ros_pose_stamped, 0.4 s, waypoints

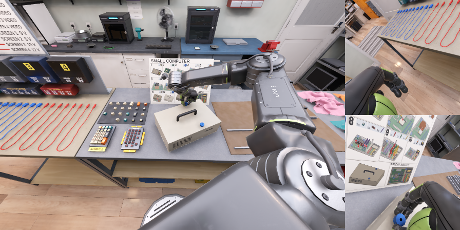R 503 -346 113, 0 0 -100, 24 -97 0, 13, tips 15 30 124, 23 57 125, 6 57 125, -10 40 60, -21 40 55. L 346 469 218, 0 0 -100, -82 -57 0, 39, tips 15 -20 124, 23 -74 126, 6 -74 125, -10 -40 66, -21 -39 60. Base. Head -28 48. Camera 93 -36 572, 59 -31 -74, -47 -88 0
right_pose: {position: {x: 0.5034, y: -0.3464, z: 0.1129}, orientation: {x: -0.993, y: -0.122, z: -0.002, w: 0.002}}
right_gripper: {position: 0.0127}
right_thumb: {thumb_x: 0.0152, thumb_y: 0.0296, thumb_z: 0.1239}
right_index: {index_x: 0.0235, index_y: 0.0570, index_z: 0.1251}
right_middle: {middle_x: 0.0058, middle_y: 0.0575, middle_z: 0.1254}
right_ring: {ring_x: -0.0096, ring_y: 0.0401, ring_z: 0.0603}
right_little: {little_x: -0.0209, little_y: 0.0396, little_z: 0.0547}
left_pose: {position: {x: 0.3461, y: 0.4686, z: 0.2181}, orientation: {x: -0.887, y: 0.462, z: 0.001, w: 0.001}}
left_gripper: {position: 0.0395}
left_thumb: {thumb_x: 0.0149, thumb_y: -0.0197, thumb_z: 0.1241}
left_index: {index_x: 0.0232, index_y: -0.0740, index_z: 0.1257}
left_middle: {middle_x: 0.0058, middle_y: -0.0744, middle_z: 0.1255}
left_ring: {ring_x: -0.0099, ring_y: -0.0399, ring_z: 0.0659}
left_little: {little_x: -0.0214, little_y: -0.0392, little_z: 0.0595}
base: {forward: 0.0000, left: 0.0000, turn_left: 0.000}
head: {pan: -0.487, tilt: 0.837}

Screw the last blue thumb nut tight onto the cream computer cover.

right_pose: {position: {x: 0.5012, y: -0.3462, z: 0.1129}, orientation: {x: -0.962, y: 0.272, z: 0.001, w: 0.000}}
right_gripper: {position: 0.0003}
right_thumb: {thumb_x: 0.0153, thumb_y: 0.0445, thumb_z: 0.1189}
right_index: {index_x: 0.0225, index_y: 0.0500, index_z: 0.1221}
right_middle: {middle_x: 0.0058, middle_y: 0.0499, middle_z: 0.1223}
right_ring: {ring_x: -0.0096, ring_y: 0.0407, ring_z: 0.0577}
right_little: {little_x: -0.0211, little_y: 0.0407, little_z: 0.0520}
left_pose: {position: {x: 0.3458, y: 0.4685, z: 0.2185}, orientation: {x: -0.887, y: 0.462, z: 0.001, w: 0.000}}
left_gripper: {position: 0.0396}
left_thumb: {thumb_x: 0.0150, thumb_y: -0.0195, thumb_z: 0.1241}
left_middle: {middle_x: 0.0059, middle_y: -0.0743, middle_z: 0.1255}
left_ring: {ring_x: -0.0100, ring_y: -0.0407, ring_z: 0.0652}
left_little: {little_x: -0.0210, little_y: -0.0393, little_z: 0.0590}
base: {forward: -0.0001, left: -0.0001, turn_left: 0.000}
